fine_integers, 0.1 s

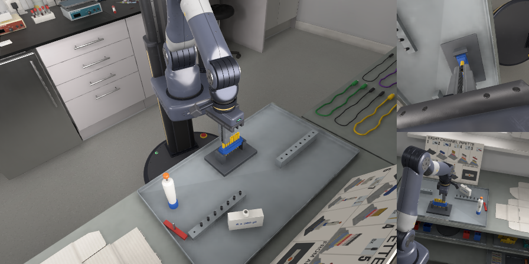R 478 -26 107, 0 0 -100, -97 -26 0, 6. Base. Camera 990 -292 669, -69 25 -68, 41 91 -8
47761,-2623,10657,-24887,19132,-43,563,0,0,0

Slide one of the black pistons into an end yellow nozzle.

47667,-2605,9945,-24893,19141,30,5,1,0,0
